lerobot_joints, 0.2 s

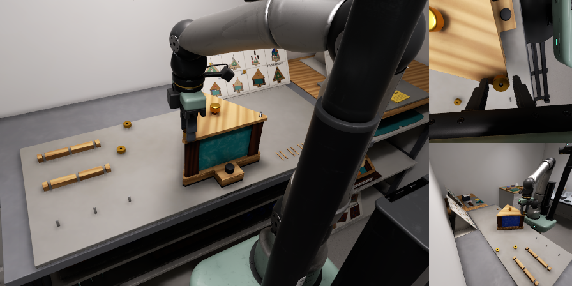R joints 15 -9 30 123 5 65 111, 351 101 190, 0 0 -100, -99 15 0, 39. Torso joints 462. Base. Camera -210 366 660, 66 -40 -63, -48 -88 6
{"j1.pos": 15.0, "j2.pos": -9.3, "j3.pos": 29.6, "j4.pos": 123.4, "j5.pos": 5.2, "j6.pos": 64.6, "j7.pos": 110.6, "grip.pos": 35, "t1.pos": 462.3, "forward.pos": 0.0, "left.pos": 0.0, "turn_left.pos": 0.0}

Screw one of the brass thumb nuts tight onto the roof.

{"j1.pos": 11.3, "j2.pos": -8.9, "j3.pos": 26.3, "j4.pos": 123.3, "j5.pos": 4.5, "j6.pos": 64.7, "j7.pos": 82.2, "grip.pos": 35, "t1.pos": 462.3, "forward.pos": 0.0, "left.pos": 0.1, "turn_left.pos": 0.0}
